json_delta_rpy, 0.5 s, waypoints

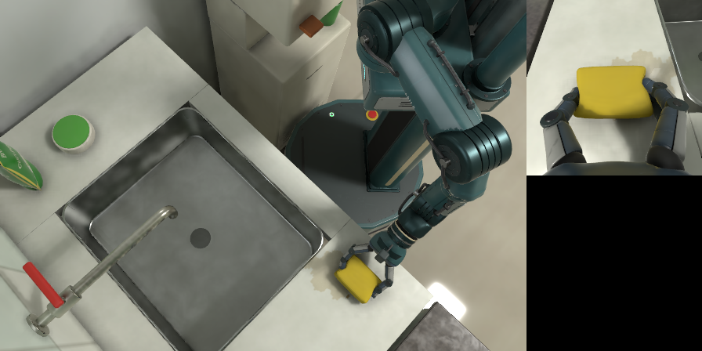R 137 491 821, 56 57 -60, 71 -70 0, 75, tips 0 -48 122, 10 41 123, -10 42 123. Camera 363 597 1849, -1 -31 -95, -100 -1 1

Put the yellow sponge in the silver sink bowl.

{"arm": {"position": {"x": 49.7, "y": 49.1, "z": 3.6}, "rotation": {"roll": -0.4, "pitch": 0.3, "yaw": -0.3}, "grip": 0.57, "thumb": {"thumb_x": 0.0, "thumb_y": 5.5, "thumb_z": 0.3}, "index": {"index_x": 0.0, "index_y": -4.1, "index_z": -0.3}, "middle": {"middle_x": 0.0, "middle_y": -4.5, "middle_z": 0.2}}}
